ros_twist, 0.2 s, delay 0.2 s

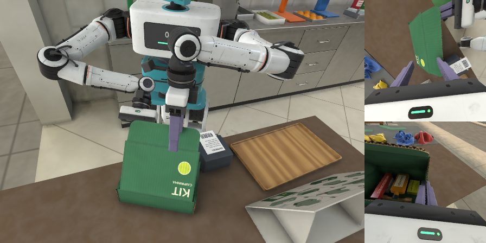R 475 -79 915, 84 -2 -55, -4 -100 -2, 2. L 497 76 1058, 13 0 -99, -99 2 -13, 78. Base. Camera 924 121 1502, -74 -5 -67, -13 99 6

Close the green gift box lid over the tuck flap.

right_twist: {linear: {x: 0.000, y: 0.000, z: 0.000}, angular: {x: 0.00, y: 0.00, z: 0.00}}
right_gripper: {position: 0.000}
left_twist: {linear: {x: -0.020, y: -0.002, z: -0.131}, angular: {x: -0.02, y: 0.47, z: -0.02}}
left_gripper: {position: 0.078}
cmd_vel: {linear: {x: 0.000, y: 0.000}, angular: {z: 0.00}}
